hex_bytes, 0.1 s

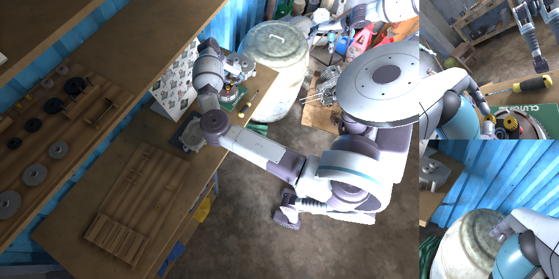R 560 1033 1072, 1 100 0, -68 0 73, 119, tips 21 -14 152, 30 130 154, 6 130 155. L 67 1086 869, 2 100 2, -99 2 10, 4, tips 25 -41 132, 26 -75 136, 9 -56 79. Base. Camera 1185, -5 90 43, 100 5 0

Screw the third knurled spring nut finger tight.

8008008008008008000008008008008008008008008008007FA7F47F77FC809A8BFFF800800800800800800800800800800800800
